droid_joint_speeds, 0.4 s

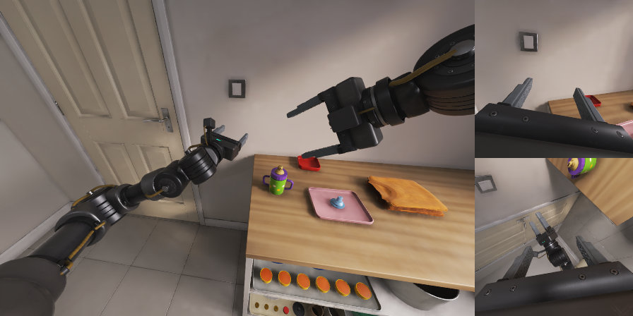R joints 120 40 -67 126 -69 8 56, 469 -87 376, 48 63 -61, -46 -41 -79, 84. L joints 64 30 -61 122 7 -68 -133, 644 89 289, 95 -30 2, -29 -94 -16, 81. Torso joints 627. Base. Camera 139 11 523, 83 11 -55, 13 -99 0

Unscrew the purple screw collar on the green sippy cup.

[0.14, -0.14, -0.42, -0.29, -0.03, 0.24, 1.11, 0.24, 0.29, -0.43, -1.05, -0.12, 1.39, -0.34, -0.45, 0.26, 0.003, 0.000, 0.000, 0.000]
